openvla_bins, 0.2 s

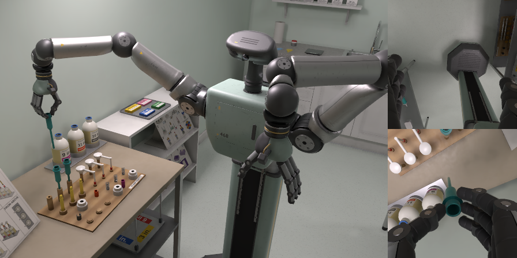R -603 -68 1440, -7 91 40, -71 23 -67, 18, tips 0 -17 144, 23 15 146, 0 18 146, -23 15 146. L 193 142 914, -5 90 44, -83 -28 49, 126, tips 0 76 145, 23 -74 147, 0 -74 147, -23 -74 147. Base. Camera 940, 5 -90 -44

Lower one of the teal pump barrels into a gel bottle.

124 106 157 128 128 128 6 128 128 128 128 128 128 128 128 128 128 128 128 128 128 128 128 128 128 255 128 128 128 128 128 128 128 128 128 128 128 128 128 128 128
